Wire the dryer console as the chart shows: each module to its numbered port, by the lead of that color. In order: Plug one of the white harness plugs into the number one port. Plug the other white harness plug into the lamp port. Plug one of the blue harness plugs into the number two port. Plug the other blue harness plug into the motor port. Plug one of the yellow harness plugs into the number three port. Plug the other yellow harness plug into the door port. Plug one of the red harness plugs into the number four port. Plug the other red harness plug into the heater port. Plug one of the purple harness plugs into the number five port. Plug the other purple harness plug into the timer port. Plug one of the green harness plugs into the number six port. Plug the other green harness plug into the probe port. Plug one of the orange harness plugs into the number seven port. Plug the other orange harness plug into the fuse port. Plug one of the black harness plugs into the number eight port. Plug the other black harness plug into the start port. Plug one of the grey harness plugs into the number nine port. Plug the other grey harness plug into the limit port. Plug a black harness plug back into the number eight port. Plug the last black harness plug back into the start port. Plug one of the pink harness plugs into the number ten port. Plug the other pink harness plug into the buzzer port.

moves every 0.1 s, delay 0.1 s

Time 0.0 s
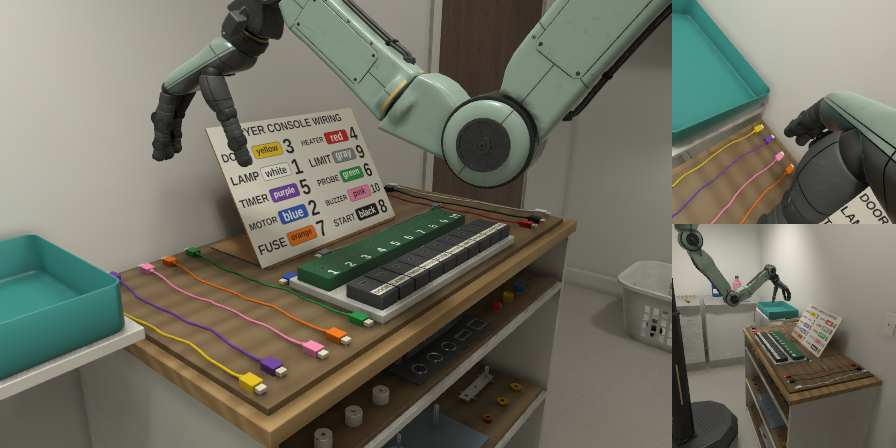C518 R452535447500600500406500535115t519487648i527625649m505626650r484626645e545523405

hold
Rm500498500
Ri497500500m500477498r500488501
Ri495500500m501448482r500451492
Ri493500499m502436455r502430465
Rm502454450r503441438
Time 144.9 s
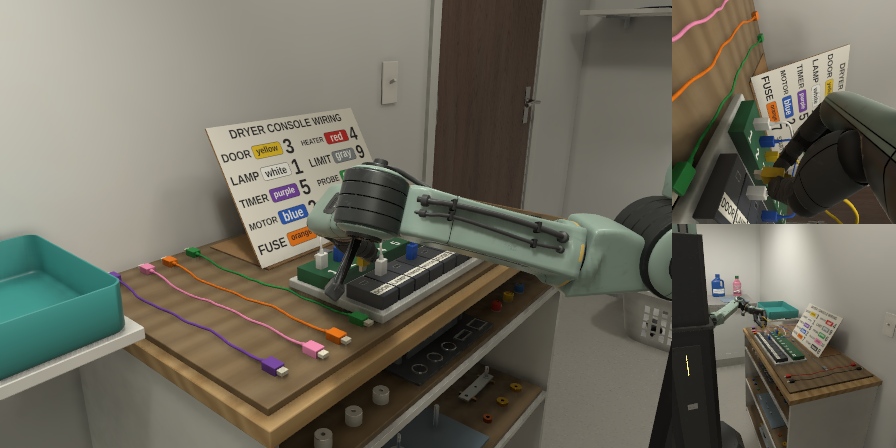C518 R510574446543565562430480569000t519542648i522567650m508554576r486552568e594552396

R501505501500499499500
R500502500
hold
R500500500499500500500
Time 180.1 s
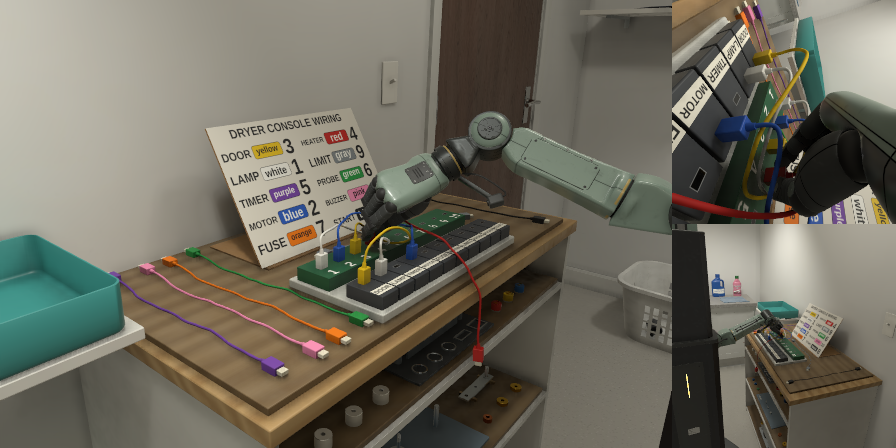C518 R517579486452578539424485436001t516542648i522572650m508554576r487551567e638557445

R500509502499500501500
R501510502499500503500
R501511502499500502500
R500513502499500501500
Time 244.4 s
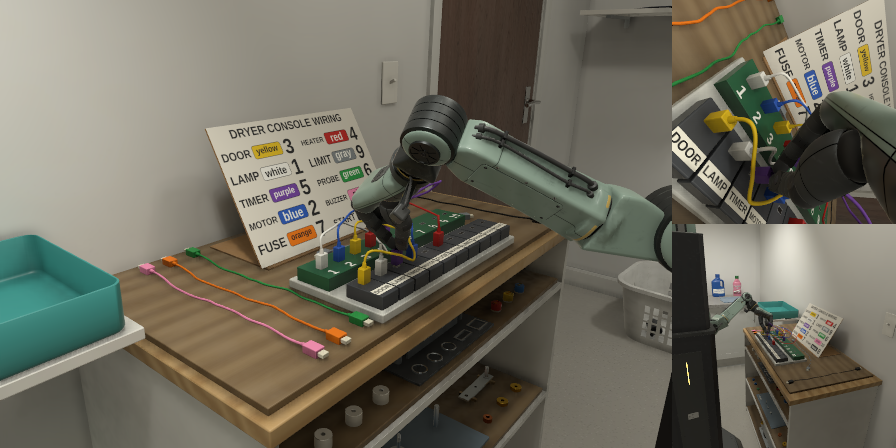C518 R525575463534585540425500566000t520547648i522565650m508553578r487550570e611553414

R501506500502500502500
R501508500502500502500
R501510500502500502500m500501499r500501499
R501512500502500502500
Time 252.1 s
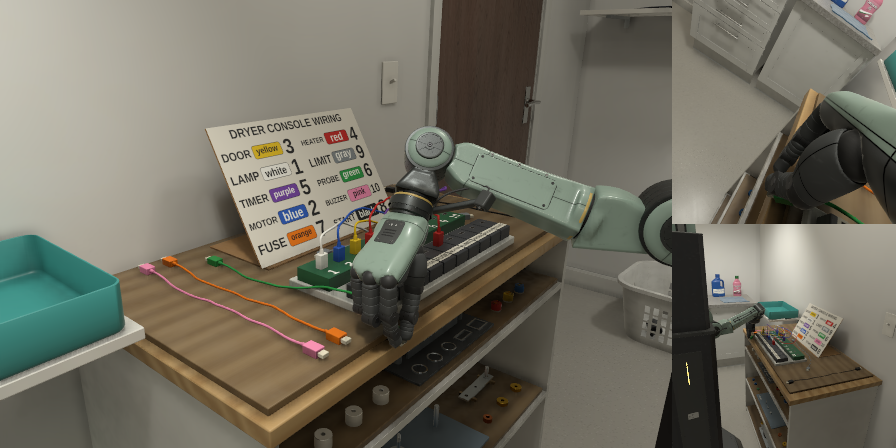C518 R522594422507600494434501425000t523545649i522567650m508553589r487549579e614554423

Rt497499500
Rt496500500
R500496500500500501500t496500500
R500491499501499503500t496500499
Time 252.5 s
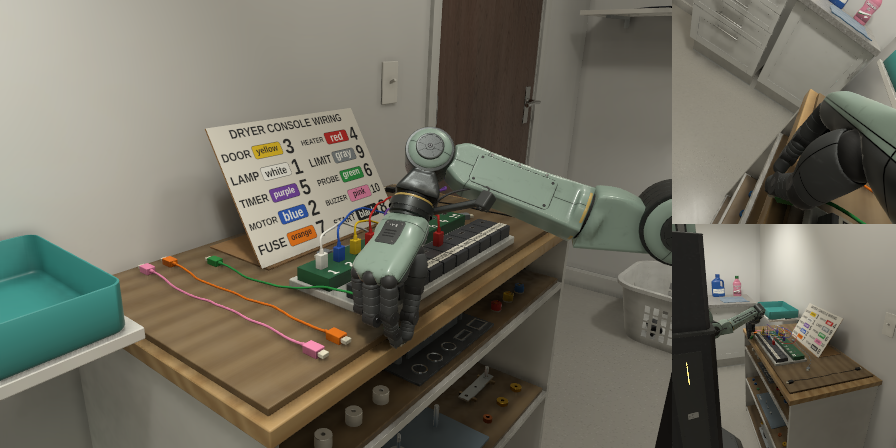C518 R522594422507600494434500425000t523544649i522567650m508553589r487549579e614554423

R499486499501499504500t497501499
R498482501501499504500
R490483508501500501500t500501500
R481488516500500498500
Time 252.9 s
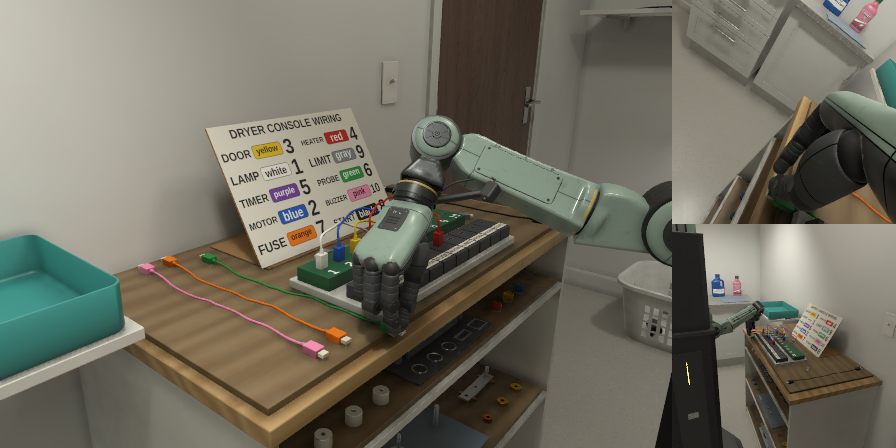C518 R522588422502600495435498424000t518545649i522567650m508553589r487549579e614554423

R479493518498500496500t501500500
R484496514498501496500
R491497508499501497500
hold
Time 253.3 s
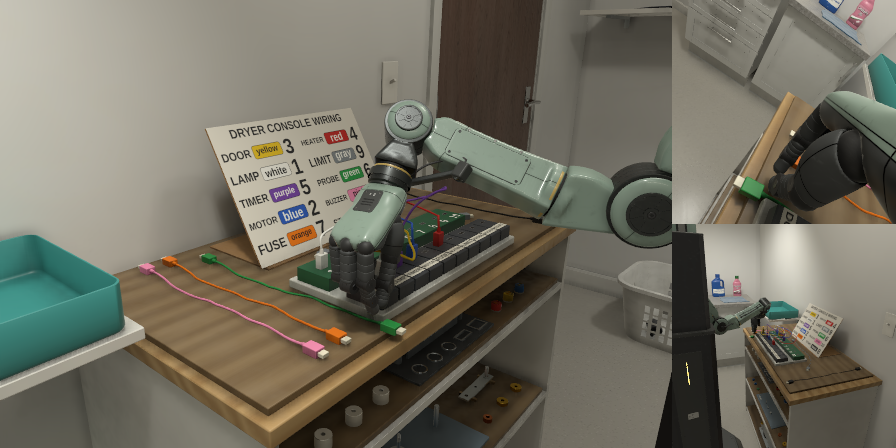C518 R514585429507600493434499424000t519545649i522567650m508553589r487549579e604548428

hold
hold
R503504501504500505500
R507508501508500510500
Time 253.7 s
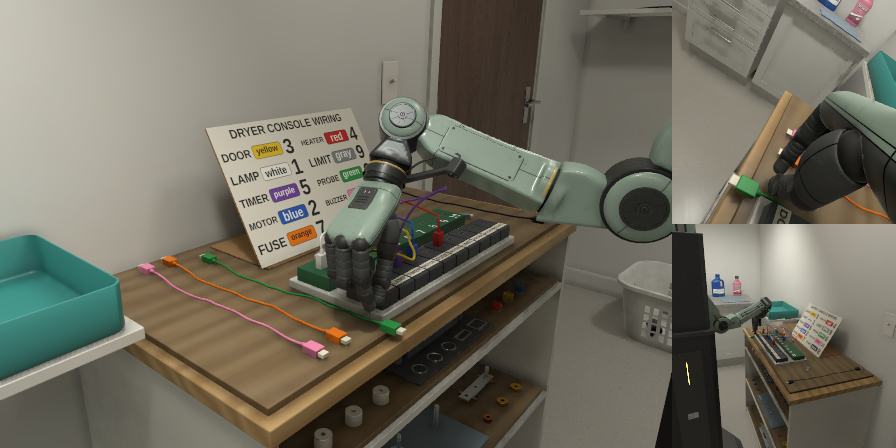C518 R513584429508599493434500425000t519545649i522567650m508553589r487549579e603548429

R510510500511500512500
R511511500511500512500
R508510500507500507500
R504507499
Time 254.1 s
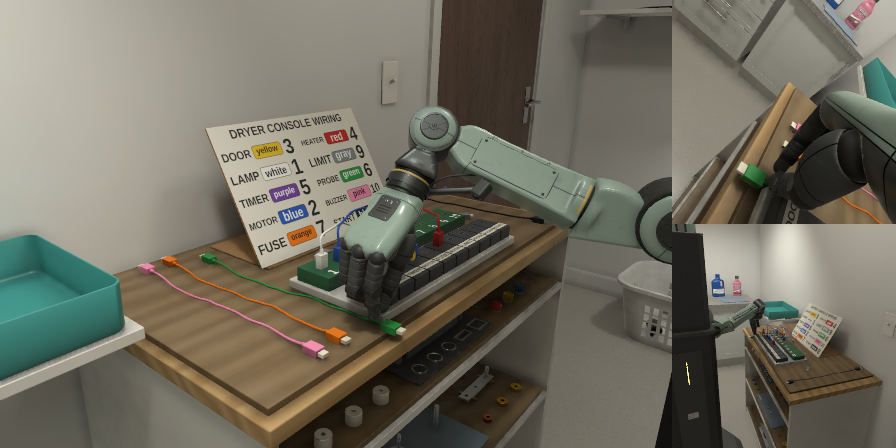C518 R516588430491599508434500425000t520547648i522567650m508553589r487549579e615554423

R503508498499500499500t500496501
R505508496498500498500
R504510496496500495500t502495502
R503512497494500493500t503494502
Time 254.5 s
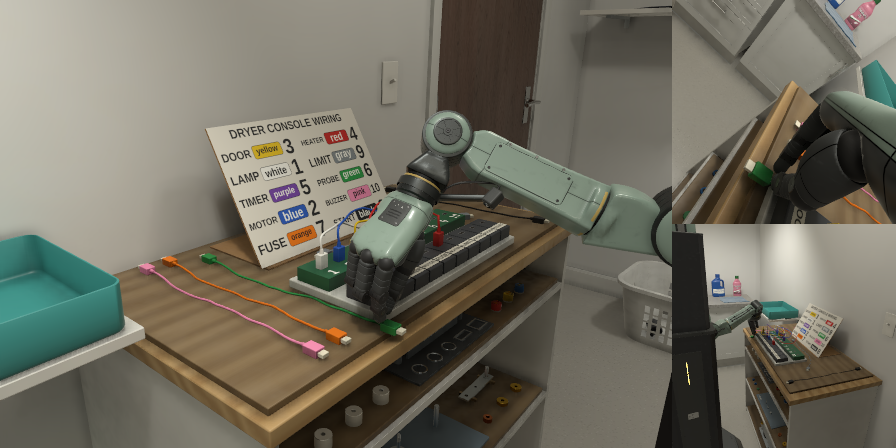C518 R518589430489599509434500425000t517548647i522567650m508553589r487549579e617555422

R505513496493500492500t505494503
R507515494492500491500t507493503
R509516492493500491500t508492503
R509512492494500493500t503498500
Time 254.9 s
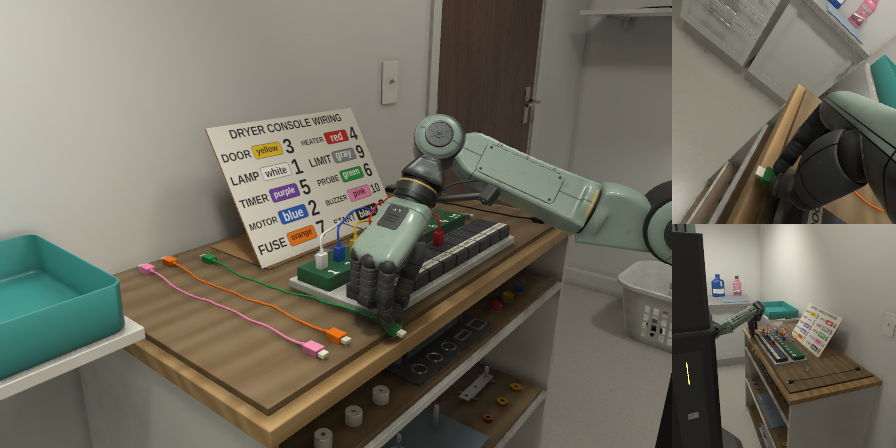C518 R520591428499600500434500425000t518544649i522566650m508553589r487549579e615554424

R507510494495500495500
R504505496497500497500t499502499
R502502498t499502500
Rt498503500i499501500
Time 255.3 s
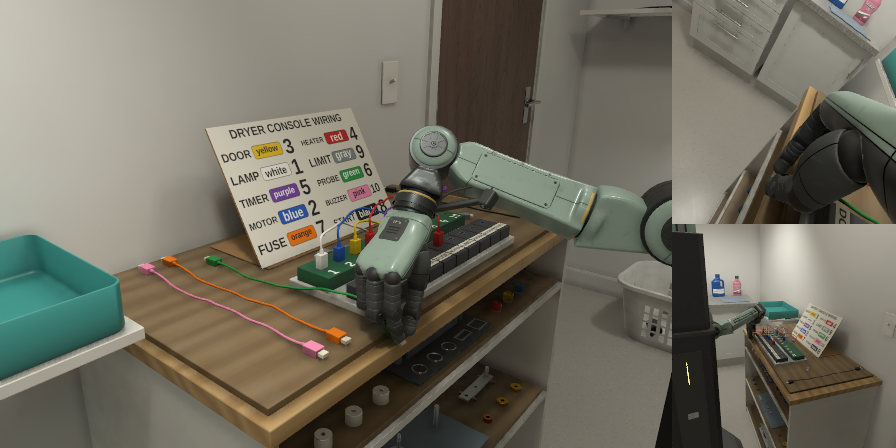C518 R524594425507600494434500425000t522542649i522567650m508553589r487549579e615554424

hold
Rt499503499
R500500500t499502499i500501500
R500498500t498497499i499505500
R501495499500500501500t498492499i499509500
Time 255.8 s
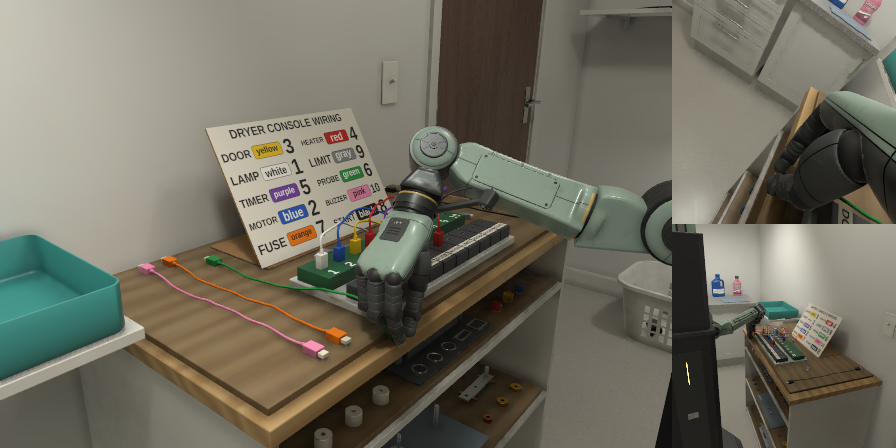C518 R524594424507600494434500425000t521544649i522568650m508553589r487549579e615554424

R502491499501499503500t499489500i499510500
R502488499502499504500t500493500i499506500
R500488500501500503500
R498489502500500502500
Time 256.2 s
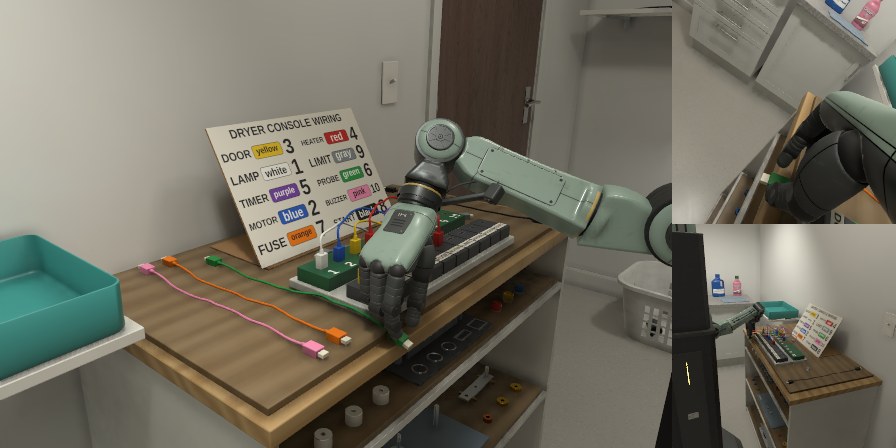C518 R524590424503600495435499424012t519535649i521578650m508553589r487549579e616555423

R492491507500500499500
R487493511499500496500
R487495510498500496500
R490496508499501497500
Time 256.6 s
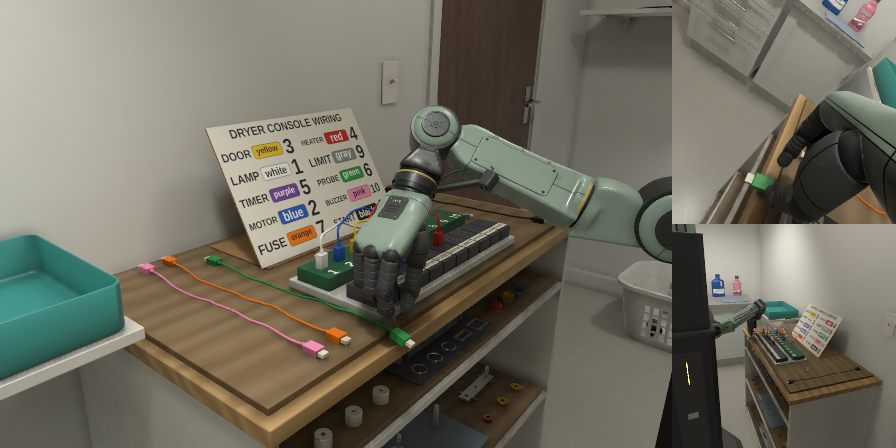C518 R521586427504600495435499424012t519534649i520578650m508553589r487549579e612553425

R495497504500501498500
hold
hold
hold
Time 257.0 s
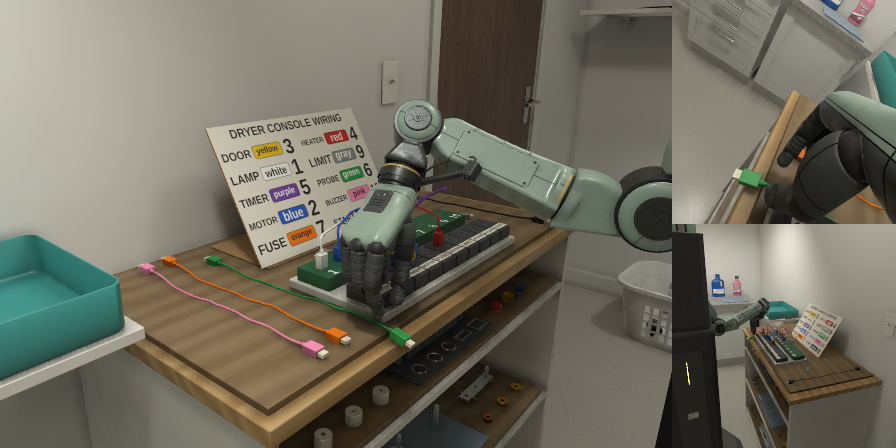C518 R519585429508600494434500425012t519534649i520578650m508553589r487549579e607550427

R500502500501500501500t500502500i500498500
R500504500502500502500t500505500i501494500
R501506499503500504500
R501507499504500505500t500504500i501494500
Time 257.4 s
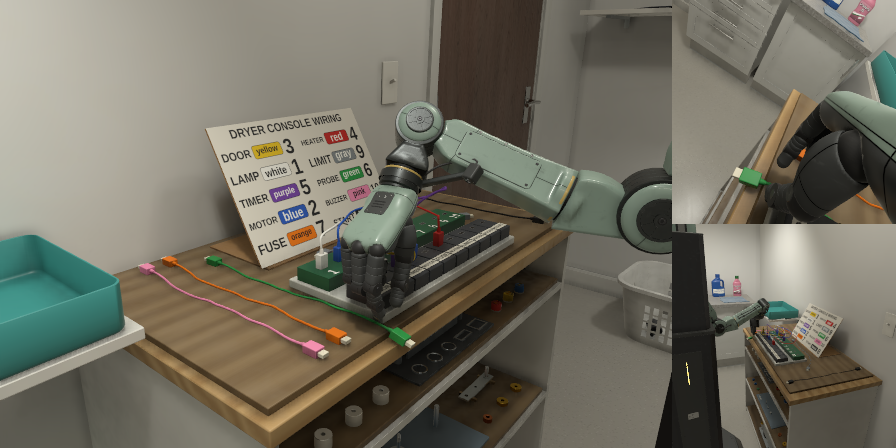C518 R519586429506600495434501425009t519536649i521576650m508553589r487549579e608551427

R500508499504500505500t500504500i500494500
R500508500504500504500t500504500i500495500
R500508500502500503500t500504500
R500508499t500501500i500498500
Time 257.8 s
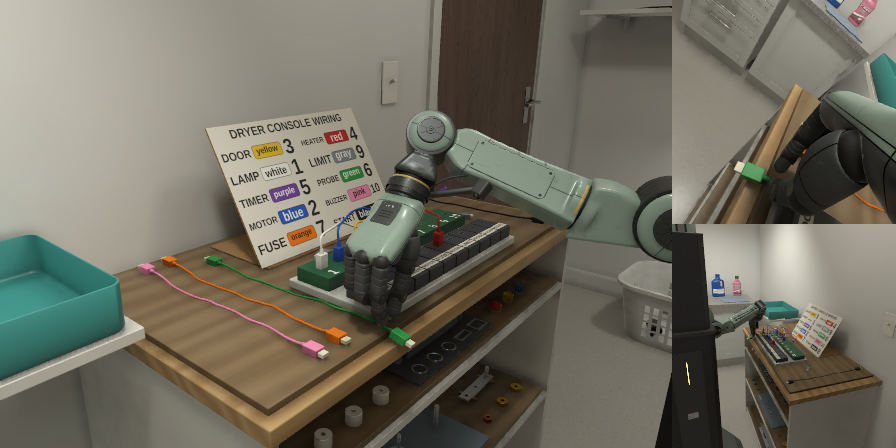C518 R519589429499600501434501425000t519541649i522569651m508553589r487549579e613553424

R501507499t500504499i501494498m500499499r500500499
R503504498499500499500t500501500i500500499m500499500r500499500
R505503496498500497500t500502500i500502500
R507503494497500496500r500500501
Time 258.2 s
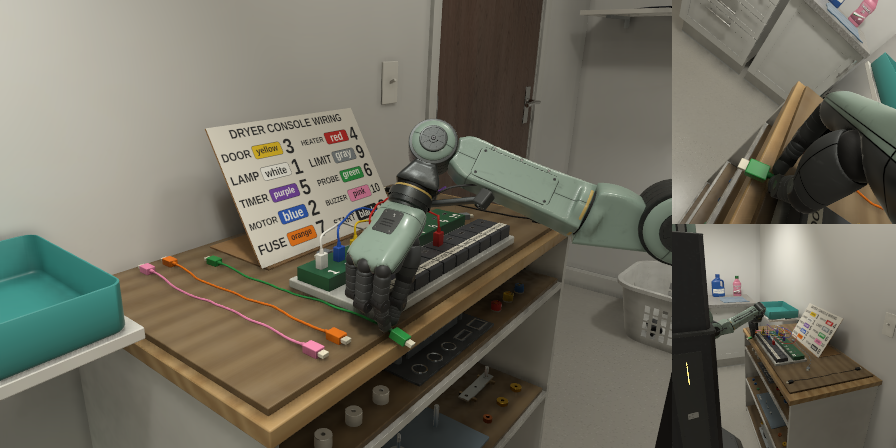C518 R519592428499600501434500425000t520545648i522564649m508552589r487549579e614554424

R507503493496500496500
R508504493496500495500t500502499i500498499
R507503494497500496500t501506498i501493498m500500497r500500497
R504502496498500498500i501495499m500500496
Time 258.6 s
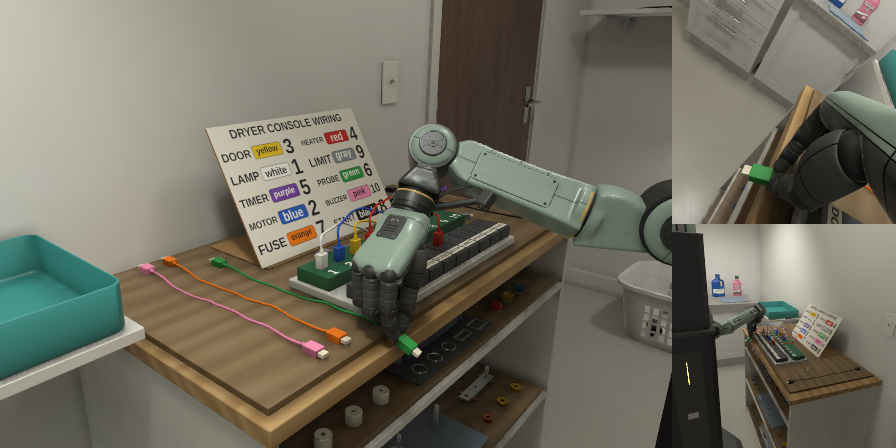C518 R523594425505600496434500425000t519546648i522567650m508552589r487549580e614554424

R502501498t501506498i501494498r500500496
Rt499496501i499504501m500500499r500500499
Rt499497501i499504501m499500504r500500503
Rt500497501
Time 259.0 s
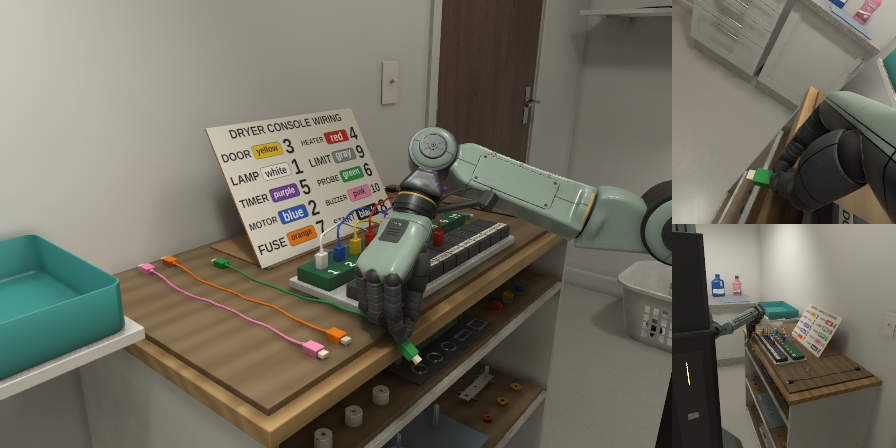C518 R524594424507600494434500425000t520548647i522564649m508552585r487549576e615554424

Rt500499501
hold
Rt500498500i500502500
R500499500t500494500i499505500
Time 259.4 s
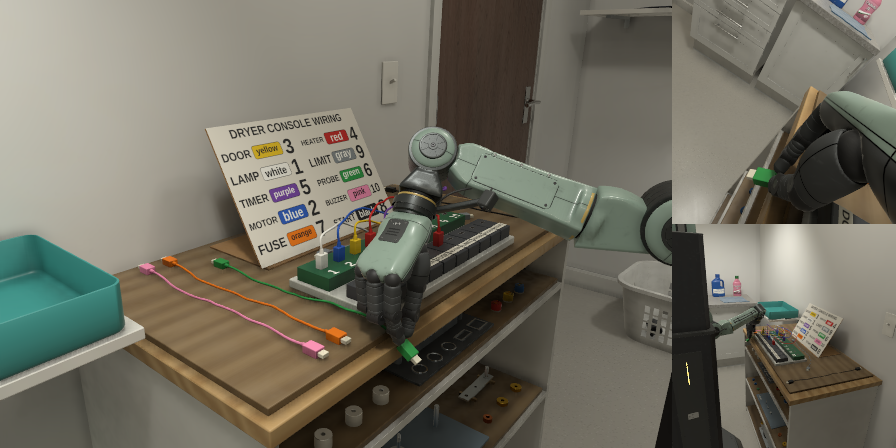C518 R524594424507600494434500425000t519545649i522568650m507552589r487548580e615554424

Rt500491500i499509500
R500498500t500489500i498511500
Rt500492500i499509500
R500498500
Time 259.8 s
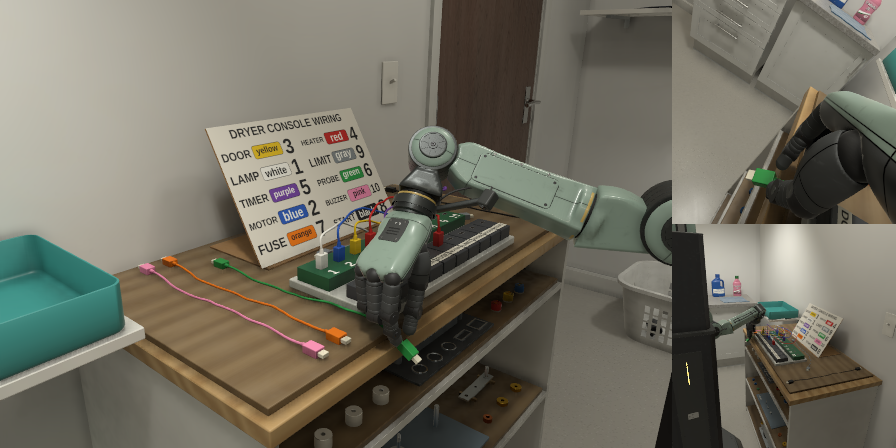C518 R524594424507600494434500425008t519537649i521576650m507552590r487549580e614554424

hold
R503500498499499499500
R505502496498499498500
R505506496498499498500
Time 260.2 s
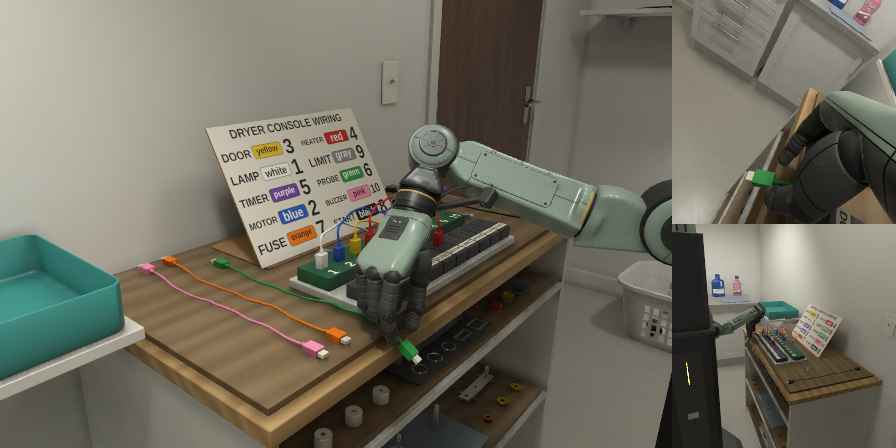C518 R524593424508599493435500424015t519532649i520581650m507552590r487548580e614554424

R504508497499499498500
R501509500
R498509502
R497507502
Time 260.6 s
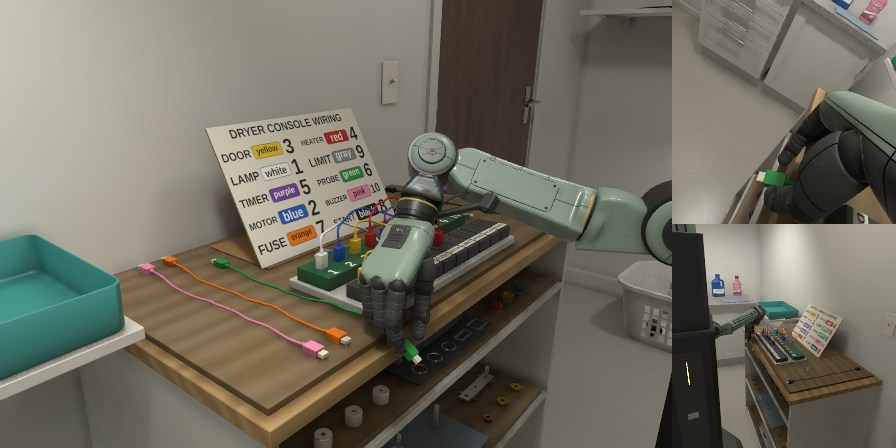C518 R526597423510599492435500424015t519532649i520581650m507552590r487549580e615554424

R498503502
R499501502
hold
hold
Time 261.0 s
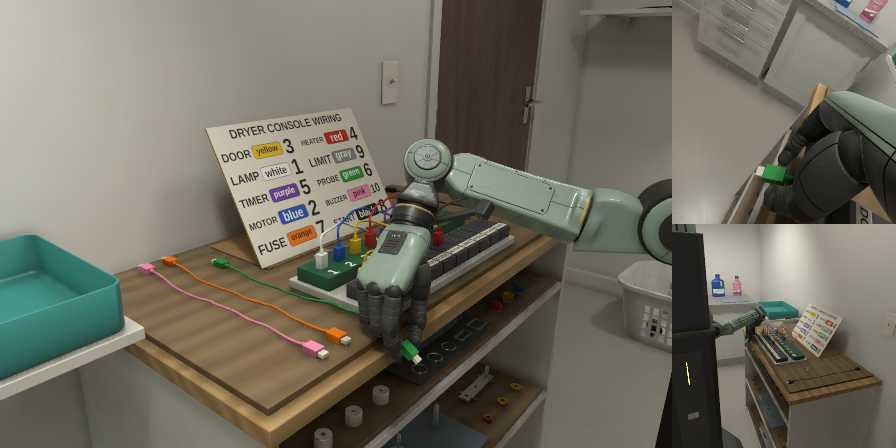C518 R525599424511599492435500424015t519532649i520581650m507552590r487549580e614554424

Rt500502500i500499500
Rt500505500i500496500
Rt500505500i500495500
Rt500505500i500495500
Rt500504500i501495500
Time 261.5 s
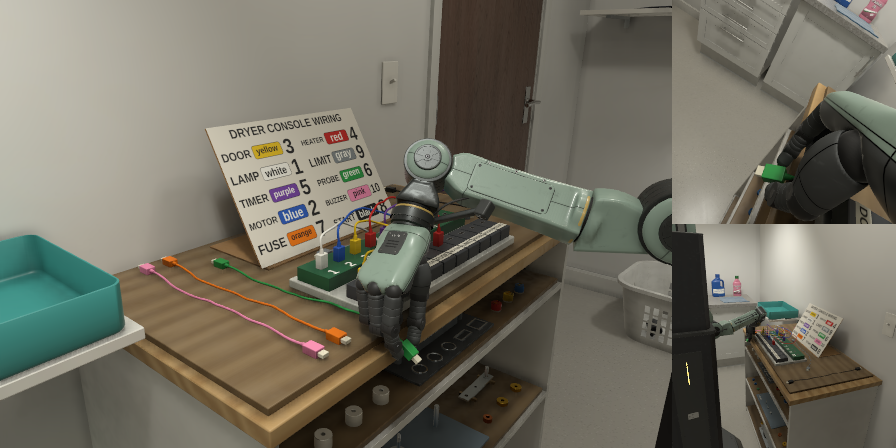C518 R525599424510599492435500424009t520537649i521577650m507552589r487549580e614554424

Rt500504500i501495500
Rt500504500i501495500
Rt500505498i500495498
Rt501517494i502483494m501500497r500500497
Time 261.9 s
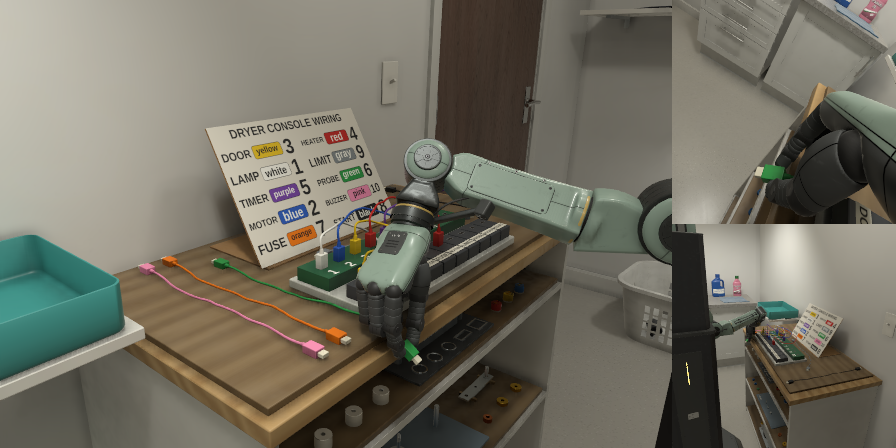C518 R525599424510599492435500424004t520539649i521573651m507552589r487549580e614554424

Rt503529488i505472487m501500496r500500496
Rt503532487i506469486
Ri506468486m500500496r500500497
Ri506469486m500500496r500500497
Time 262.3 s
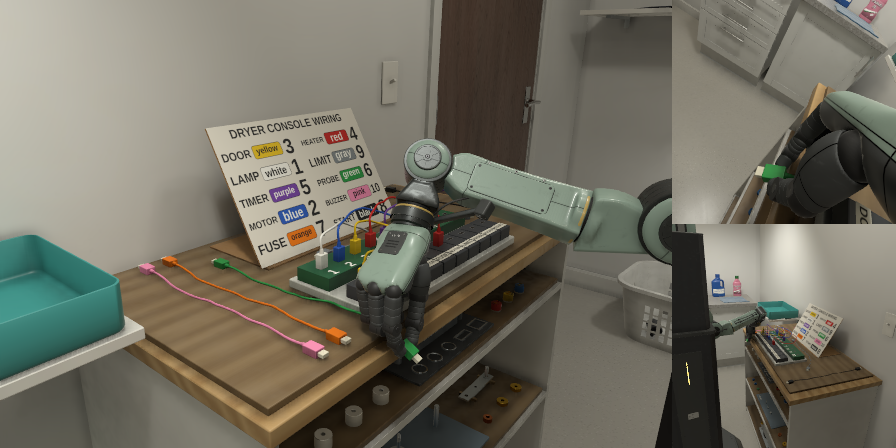C518 R525599424510599492435500424002t520541648i521572650m508552586r487549576e614554424

Rt504531487m500500496r500500497
Rm500500496r500501497
R500499500m500500496r500501497
R500495500500500501500
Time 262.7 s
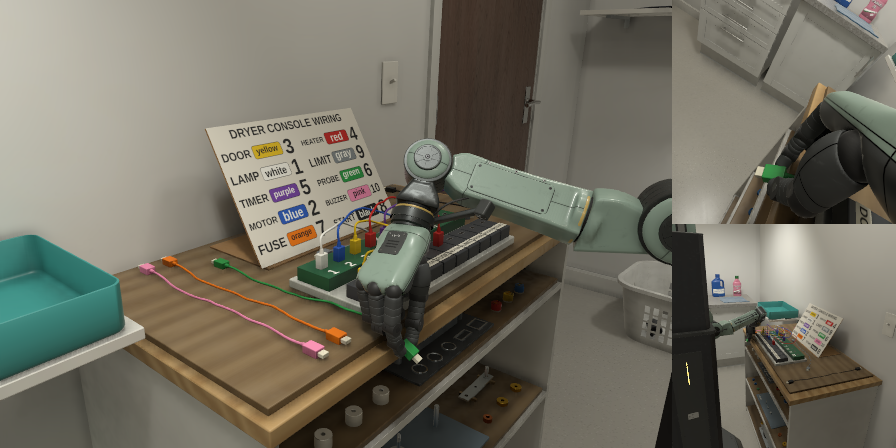C518 R525599424510599492435500424002t520541648i521572650m508552580r487549572e614554424

R501490499501499503500m500500497r500501497
R503484498501499506500
R506477495501500508500m500501498r500501498
R510467493500503511500
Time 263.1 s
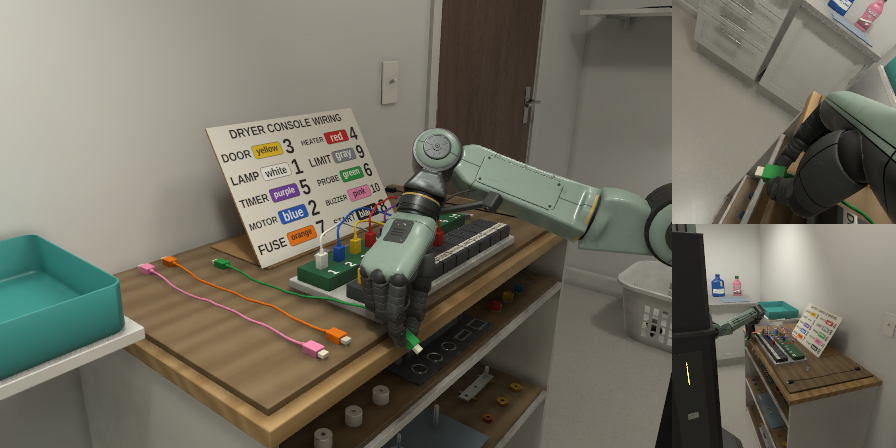C518 R525593423504600493436497423002t520541648i521572650m509553577r487550569e616555423

R512459491498506514500
R513452491495509516500
R513446490491512517500
R513442491487513518500
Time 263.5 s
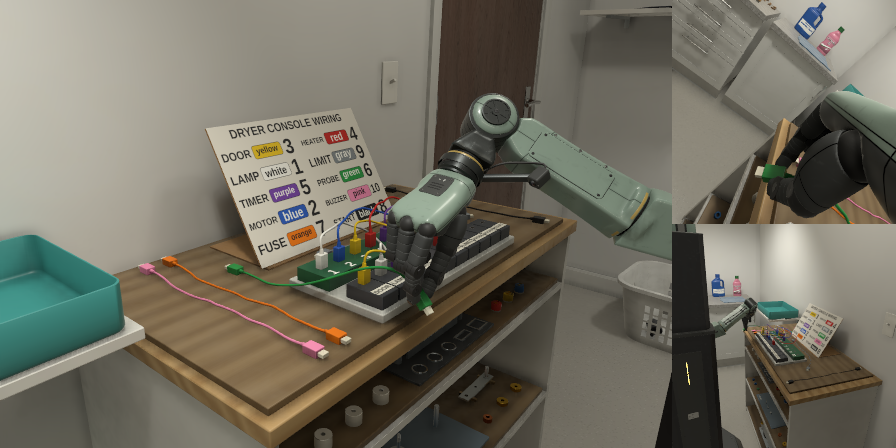C518 R529573419481598489430479431002t520541648i521572650m509553576r487551568e628559419

R512440491484514517500
R512439491482513516500
R511438491482511516500
R511438491481509515500
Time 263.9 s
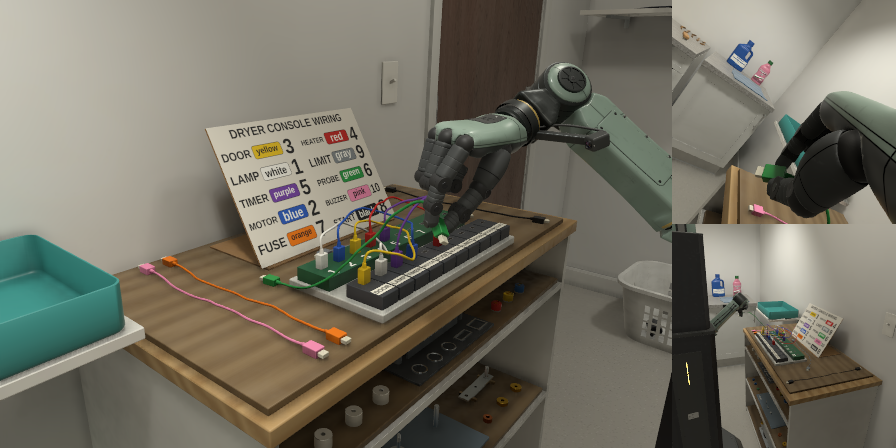C518 R534546415453585474428447455002t520541648i521572650m509553576r487551568e642561414

R510439491479507514500
R510440492478504514500
R510439492478502514500
R509439492477500513500
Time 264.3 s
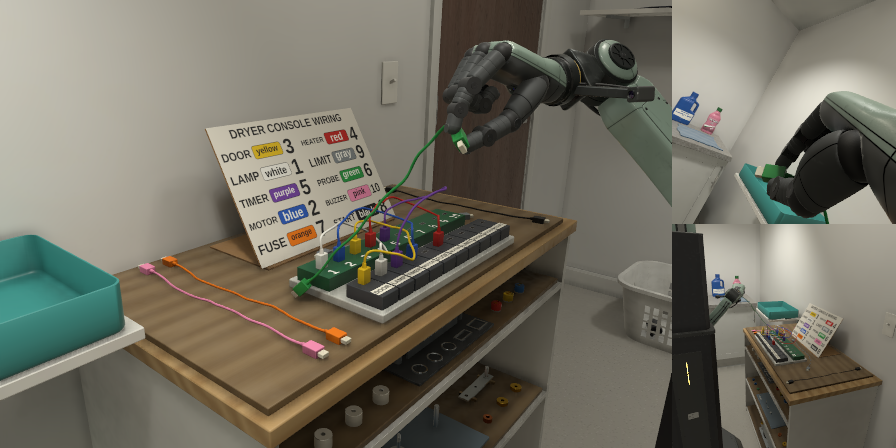C518 R538518410435562457439423481002t520541648i521572650m509553576r487551568e648562411

R508441492477498512500
R509451496477496510500
R510464500478494507500
R512488508479494502500
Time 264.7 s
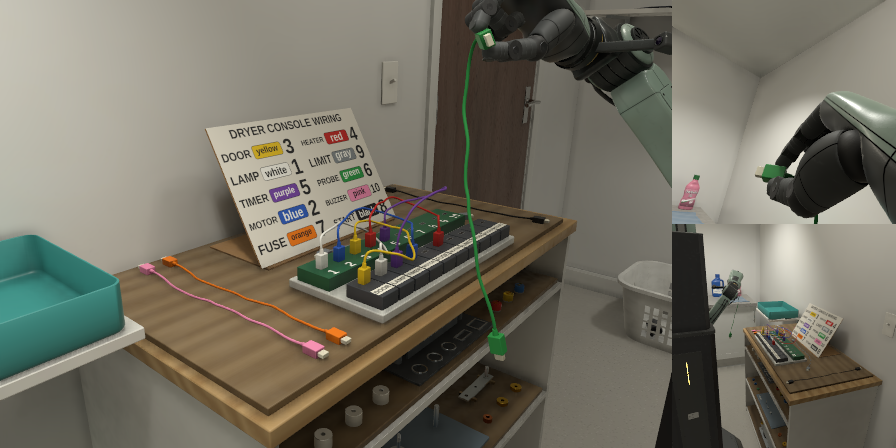C518 R542494407429534438452413507002t520541648i521572650m509553576r487551568e647562412

R513511516480494498500
R513528520482494496500
R513537521484494495500
R510533517487496495500
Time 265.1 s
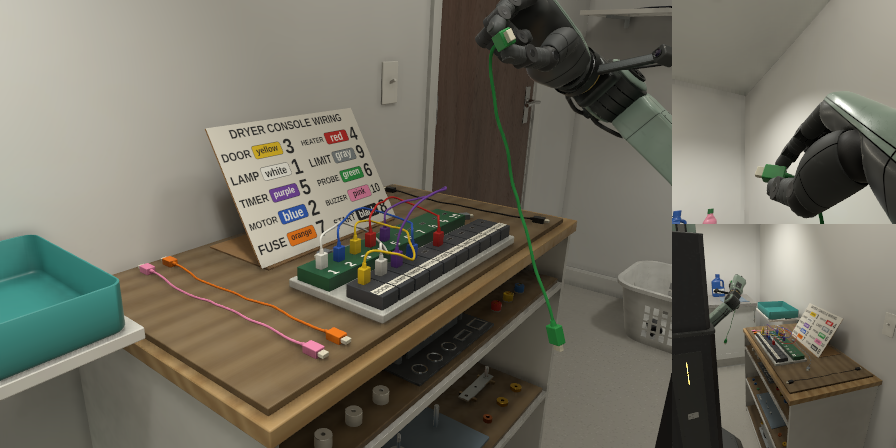C518 R548499413436517425447419526002t520541648i521572650m509553576r487551568e654562407

R505522511491498497500
R502512505
R501504502499499499500
hold
